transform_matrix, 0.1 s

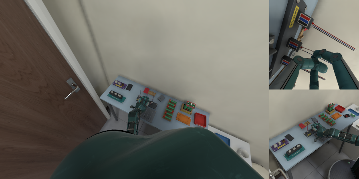R 386 -372 78, 44 -89 -10, 3 -10 99, 9, tips 0 22 118, 6 4 150, -8 5 151. Base. Head -35 55. Camera 89 -42 824, 47 -33 -82, -57 -82 0
matrix: 0.897 0.025 0.441 0.386 0.441 -0.101 -0.892 -0.372 0.022 0.995 -0.101 0.078; gripper: 0.009; thumb: 0.000 0.022 0.118; index: 0.006 0.004 0.150; middle: -0.008 0.005 0.151
base: 0.000 0.000 0.000
head: -0.610 0.960

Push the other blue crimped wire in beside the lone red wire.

matrix: 0.897 0.026 0.441 0.385 0.442 -0.100 -0.892 -0.371 0.021 0.995 -0.101 0.078; gripper: 0.000; thumb: 0.000 0.022 0.119; index: 0.002 0.001 0.148; middle: -0.004 0.002 0.149
